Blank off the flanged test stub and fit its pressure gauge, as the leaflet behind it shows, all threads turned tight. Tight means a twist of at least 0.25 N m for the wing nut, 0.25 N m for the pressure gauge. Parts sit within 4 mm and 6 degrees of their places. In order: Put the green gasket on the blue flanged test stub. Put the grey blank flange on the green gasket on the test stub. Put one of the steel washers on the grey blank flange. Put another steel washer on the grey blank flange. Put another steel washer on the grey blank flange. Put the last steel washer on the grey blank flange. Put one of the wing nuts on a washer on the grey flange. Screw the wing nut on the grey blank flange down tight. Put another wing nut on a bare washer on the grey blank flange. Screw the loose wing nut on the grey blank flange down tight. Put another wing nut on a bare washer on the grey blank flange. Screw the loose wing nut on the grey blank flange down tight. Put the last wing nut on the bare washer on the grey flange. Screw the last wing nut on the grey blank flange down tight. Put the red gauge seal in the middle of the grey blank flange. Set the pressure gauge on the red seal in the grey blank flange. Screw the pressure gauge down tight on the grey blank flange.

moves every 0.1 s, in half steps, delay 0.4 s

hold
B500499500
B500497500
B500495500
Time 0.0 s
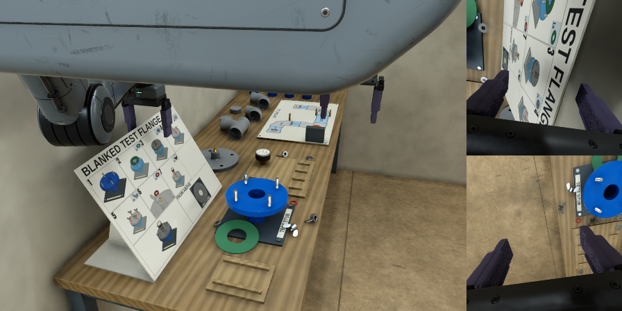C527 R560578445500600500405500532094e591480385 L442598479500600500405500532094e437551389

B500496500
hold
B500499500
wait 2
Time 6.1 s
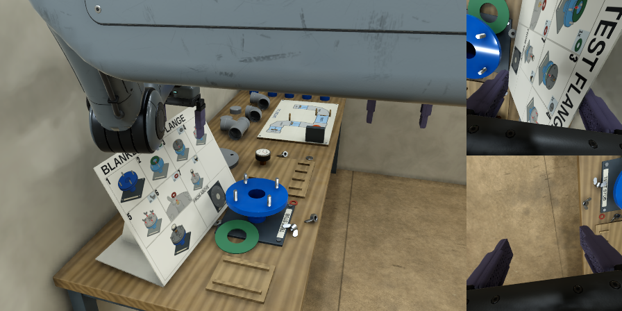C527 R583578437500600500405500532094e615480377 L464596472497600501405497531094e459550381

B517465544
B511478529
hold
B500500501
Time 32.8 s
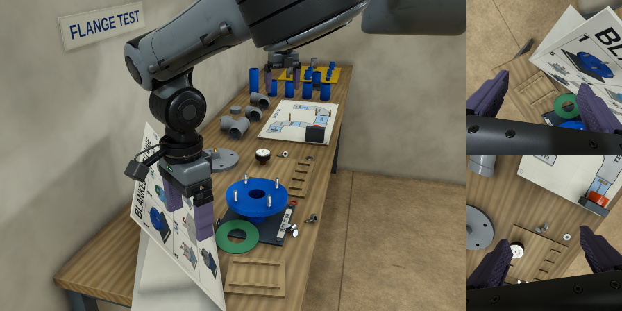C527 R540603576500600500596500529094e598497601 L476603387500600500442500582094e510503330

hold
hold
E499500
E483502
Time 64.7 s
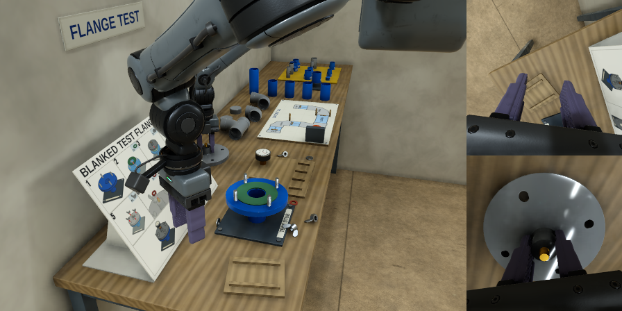C527 R471653561500600500598500519031e529538549 L475607387500600500442500581047e506501332

R500486500
R499470503
R497460503
R499460503
R499470498e501470523
R499482498
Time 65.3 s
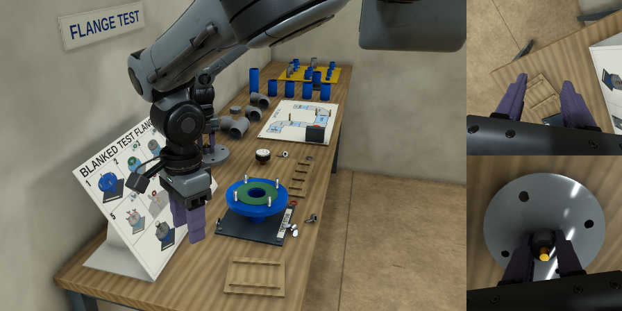C527 R471652560500600500598500519031e530537551 L476607387500600500442500581047e507501332

hold
hold
hold
hold
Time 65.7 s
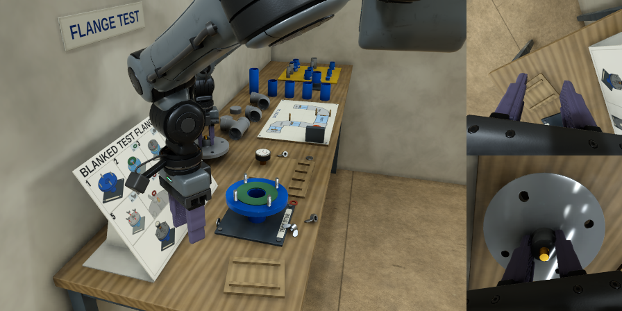C527 R471646561500600500598500519031e530530558 L475607387500600500442500581047e506501332

hold
R496498501
hold
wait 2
R511490494
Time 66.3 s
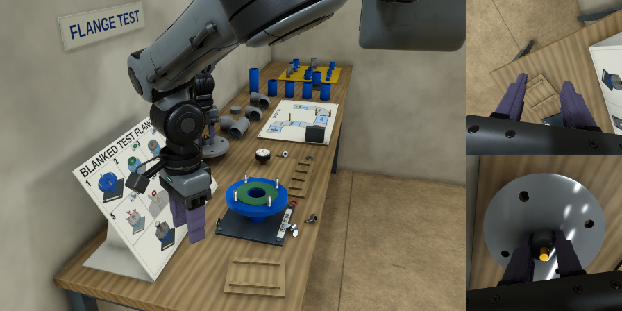C527 R471645560500600500598500519031e530529558 L475607387500600500442500581047e506501332

R525480485
R541468471500498500500
R552460455
R554454437500498500500
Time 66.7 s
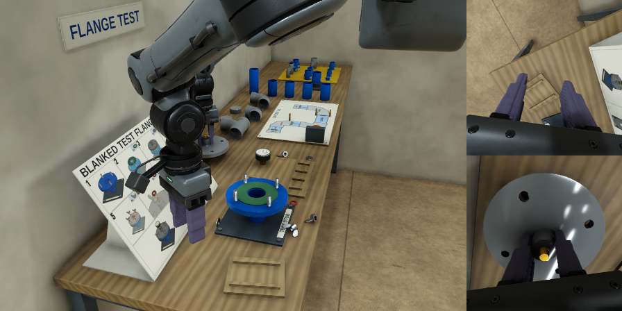C527 R471645560500600500598500519031e530529558 L475607387500600500442500581047e506501332

R555454426
R550458417
R547460414499498498500e503482508
R542460414e492486496
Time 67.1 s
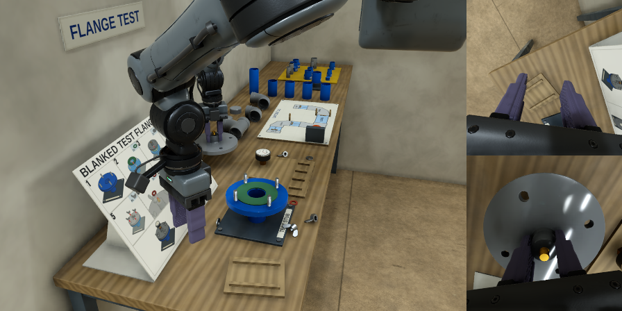C527 R481638552500600500598500520031e536523569 L475607387500600500442500581047e506501332

R540462412498498501500e489490491
R542466412e481492483
R539466410499498498500
R536468407
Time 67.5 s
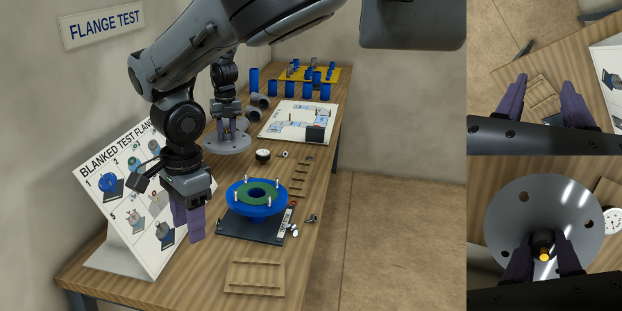C527 R492629534500600501598500521031e539519574 L475607387500600500442500581047e506501332

R534470408500498500500
R535472405
R533474404500498500500
R530476403e455490431
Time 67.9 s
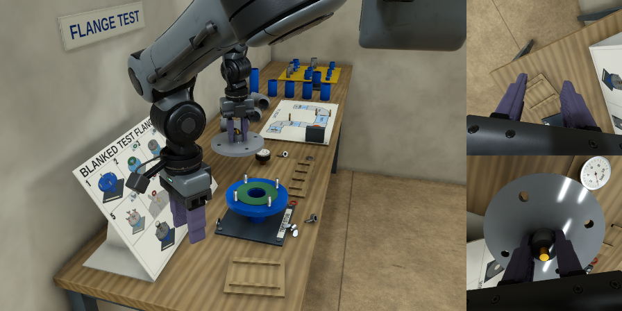C527 R500621515500600500598500522031e535517571 L476607387500600500442500581047e506501332

R526480402500498500500e452480421
R521488402e457490411
R517500403499498498500e461486406
R507514411e471496409
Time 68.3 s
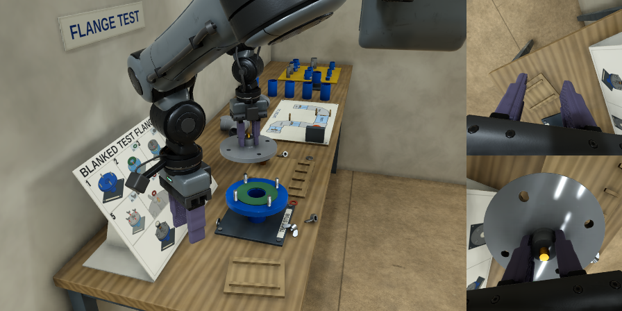C527 R508616494500600500597500523031e528519560 L475607387500600500442500581047e506501332

R495524424498498501500e483516421
R492526446e493522443
R491520469e496512465
R494510487e499506484
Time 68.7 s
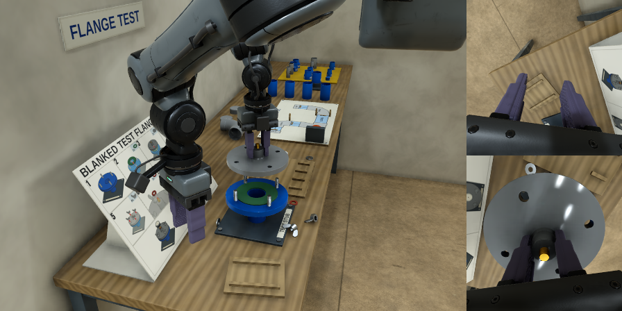C527 R512615473500600500597500524031e518515541 L476607387500600500442500581047e506501332

hold
hold
hold
R500504500
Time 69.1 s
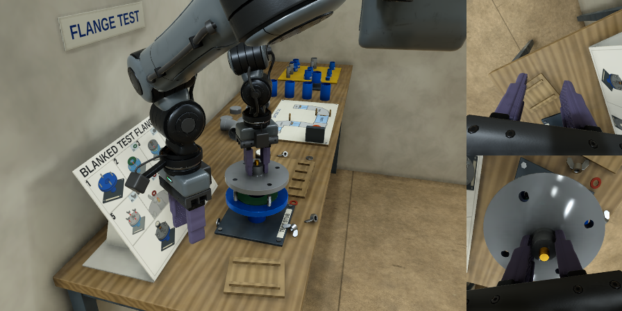C527 R511620463500600500597500525031e516519528 L475607387500600500442500581047e506501332

R500512500
R500518500
R500518500
R500520500
R500520500
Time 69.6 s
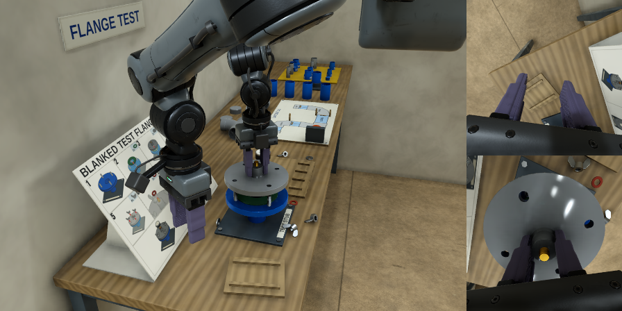C527 R511621462500600500597500525031e516519528 L475607387500600500442500581047e506501332

R500520500
R500520500
R500516500
R500510500
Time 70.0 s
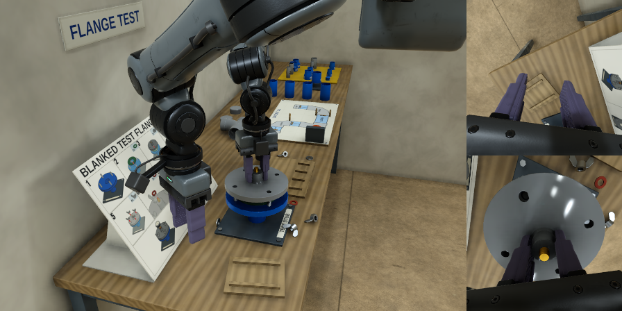C527 R511626462500600500597500525031e517522527 L475607387500600500442500581047e506501332

R498504501
hold
hold
R500502500500500500519
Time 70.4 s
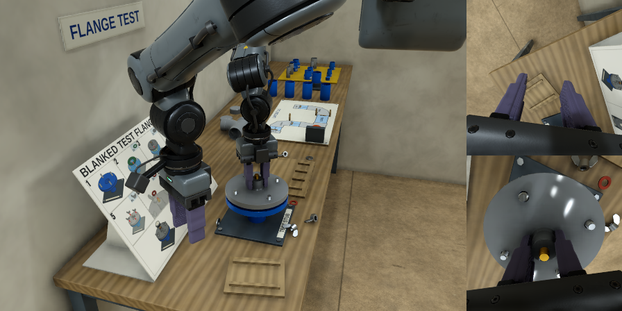C527 R511631462500600499597500525031e517525526 L475607387500600500442500581047e506501332

hold
hold
hold
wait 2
R500496500
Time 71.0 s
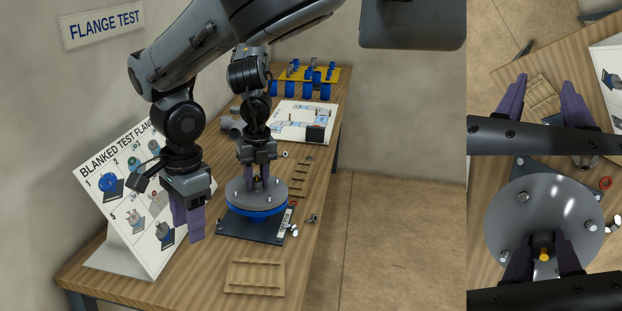C527 R511631462500600500597500525032e517525526 L475607387500600500442500581047e506501332

R500488500
R500472506500500500485
R499456515500502500500
R494452538500506500500
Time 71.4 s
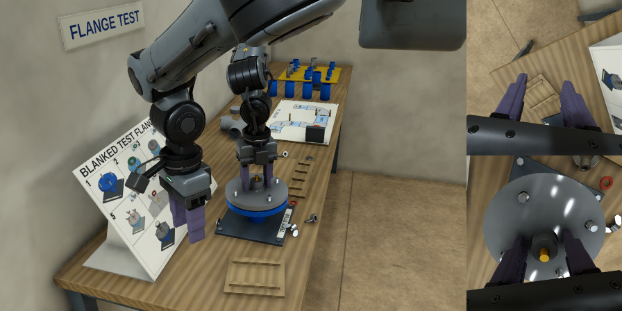C527 R511631462500600500597500525050e517526526 L475607387500600500442500581047e506501332

R492462568502512499500
R488486595502516499500e516476583
R486512613500518500500e528488594
R485534617500520500500e536500593
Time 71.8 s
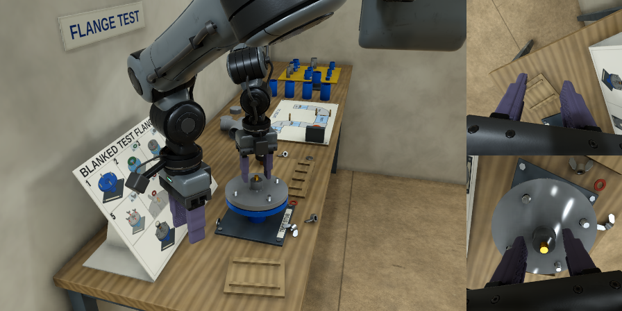C527 R510624464500600499597500524050e517522529 L475607387500600500442500581047e506501332

R488552612500520500500e540514579
R489568597500520500500e539528558
R491580579500518500500e534538537
R494576555500514500500e525540517
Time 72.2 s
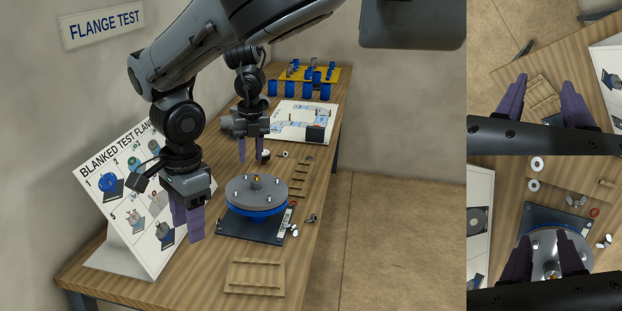C527 R508622483500600500599500513035e520518546 L475607387500600500442500581047e506501332

R497558528500510500500e514532504
R498536511500506500500e506518498
R499514503
hold
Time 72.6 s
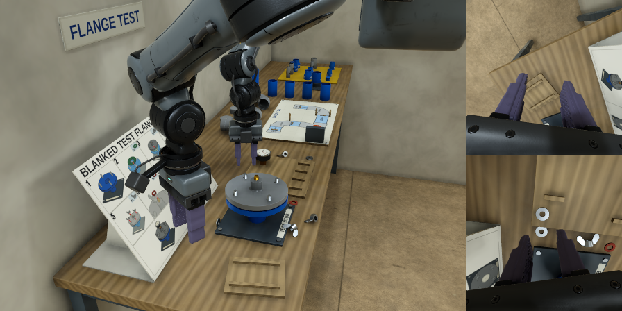C527 R505636504500600500600500499035e529523559 L475607387500600500442500581047e506501332

hold
hold
hold
hold
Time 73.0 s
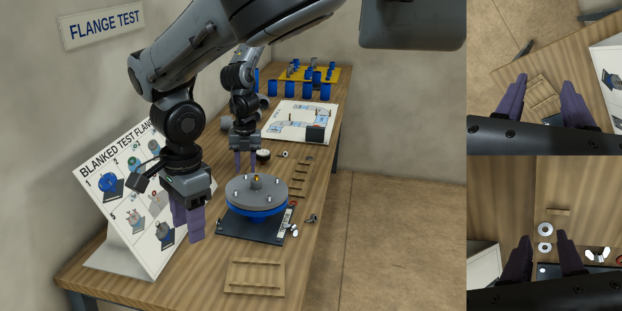C527 R505645508500600500600500494035e530528559 L475607387500600500442500581047e506501332

hold
R501498497
hold
R500500500
hold
R500502500
R500514500
R500528500
R502542499
R502548499
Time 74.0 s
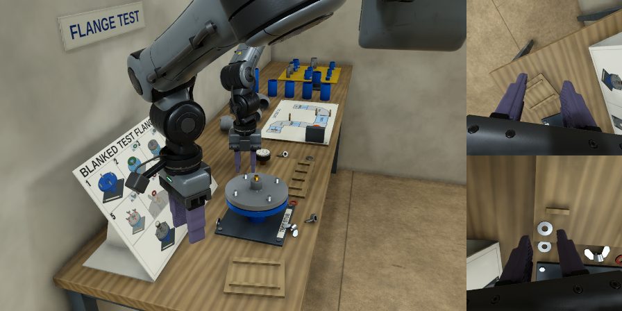C527 R505645508500600500600500494035e530528559 L475607387500600500442500581047e506501332

R502538499
R500522500
hold
hold
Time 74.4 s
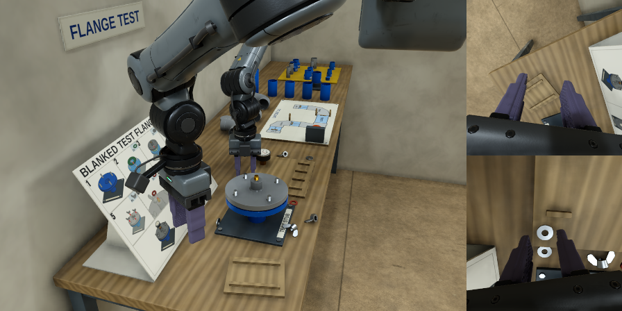C527 R505650508500600500600500494035e531531557 L475607387500600500442500581047e506501332

R500502500
R500502500500500500465
hold
hold
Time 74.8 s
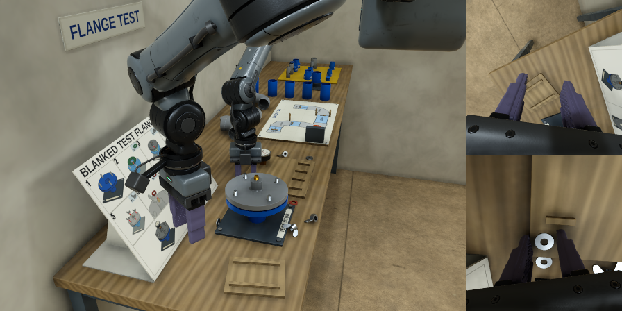C527 R505656508500600500600500494035e531535555 L475607387500600500442500581047e506501332

hold
hold
hold
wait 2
R500500500
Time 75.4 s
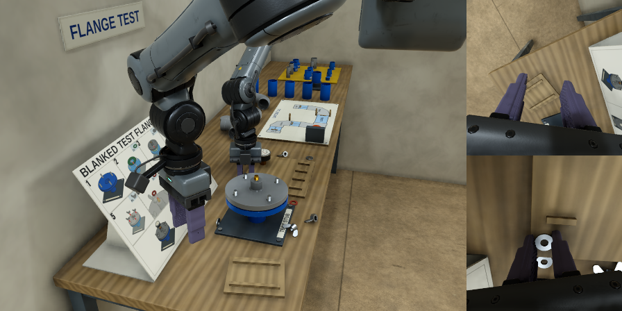C527 R505656508500600500600500494023e531535555 L475607387500600500442500581047e506501332

R500494500
R500482500
R500466500
R500464500
R500470500e495476510
R500480500
hold
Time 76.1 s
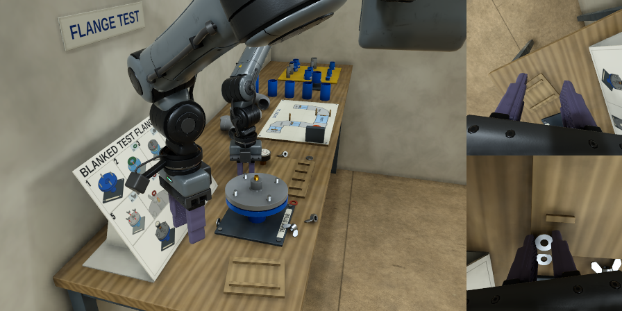C527 R505653508500600500600500494023e531534556 L475607387500600500442500581047e506501332

hold
R500500500
hold
R499490496
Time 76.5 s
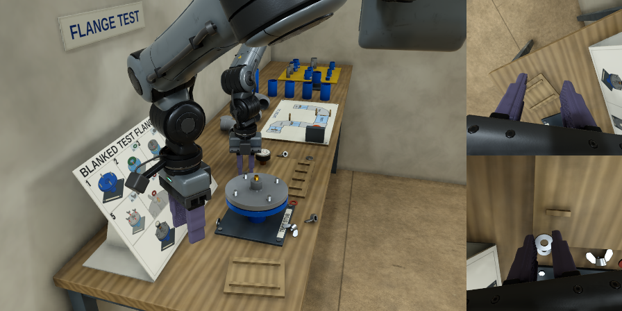C527 R505648508500600500600500494023e531529558 L475607387500600500442500581047e506501332

R499476490
R498456475
R498434452
R497422429
R495422411e462466450
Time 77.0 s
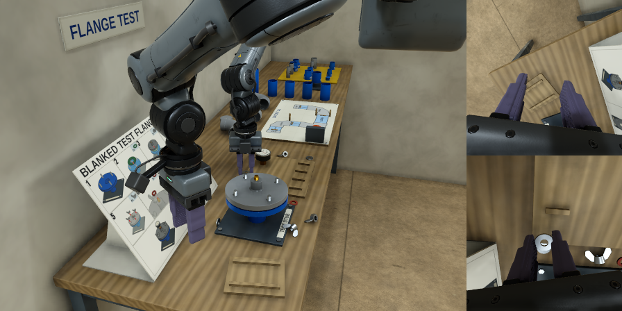C527 R505646508500600500600500494023e530529559 L475607387500600500442500581047e506501332

R495430405
R495442406
R499460422
R498480446
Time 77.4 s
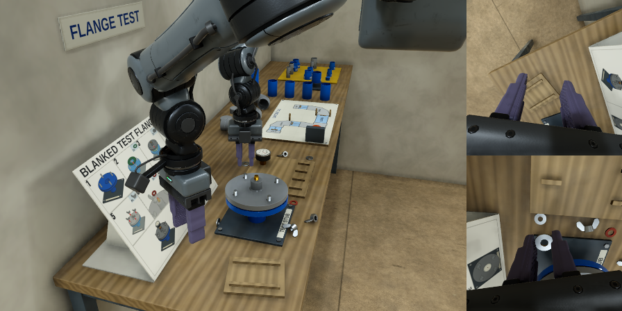C527 R505631496500600500600500494023e527524556 L475607387500600500442500581047e506501332

R498496469
R498504488
R499504498
hold
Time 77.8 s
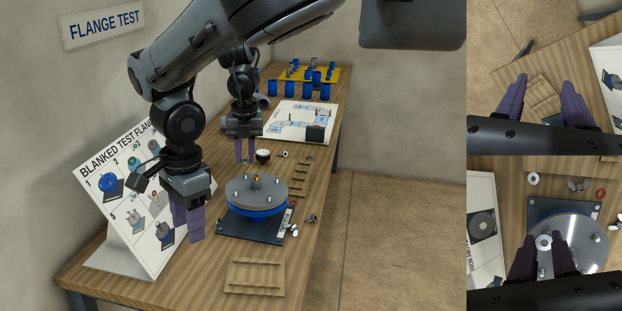C527 R504621479500600500600500494023e519519542 L475607387500600500442500581047e506501332

R501502502
hold
hold
hold
